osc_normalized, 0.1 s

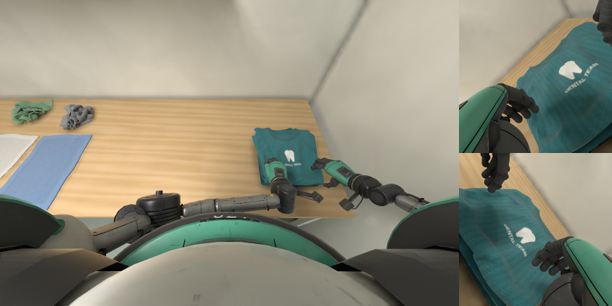R 335 -379 908, 24 0 -97, 87 44 21, 64, tips 15 7 125, 21 86 125, 4 86 125, -12 87 122, -27 89 109. L 340 -187 906, 25 0 -97, -96 13 -24, 64, tips 15 -7 125, 21 -86 126, 4 -86 125, -12 -86 122, -28 -89 109. Base. Head 0 57. Camera 70 0 1500, 54 0 -84, 0 -100 0

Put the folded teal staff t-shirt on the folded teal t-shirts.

[0.007, 0.008, 0.054, 0.000, 0.033, 0.000, -0.33, 0.000, 0.000, 0.000, 0.000, 0.000, 0.000, 0.000, 0.000, 0.000, 0.000, 0.000, 0.000, 0.000, 0.000, 0.000, 0.007, 0.017, 0.052, 0.000, 0.034, 0.001, -0.35, 0.000, 0.000, 0.000, 0.000, 0.000, 0.000, 0.000, 0.000, 0.000, 0.000, 0.000, 0.000, 0.000, 0.000, 0.000, 0.000, 0.000, 0.000, 0.000, 0.000]
